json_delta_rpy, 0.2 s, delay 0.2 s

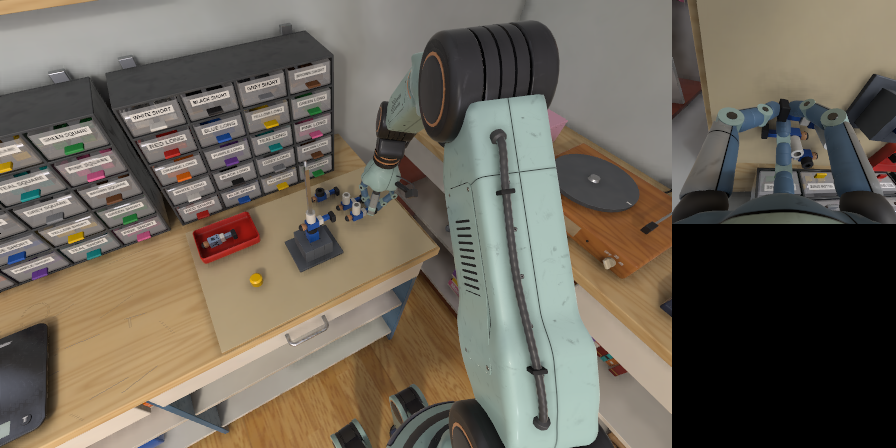R 492 -173 58, 1 12 -99, 25 96 11, 10, tips 0 -13 146, 12 7 146, -11 6 146. Base. Head -28 52. Camera 42 175 693, 55 -29 -78, -47 -88 0

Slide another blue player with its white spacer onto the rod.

{"arm": {"position": {"x": -1.9, "y": 13.2, "z": 43.0}, "grip": 0.00}}
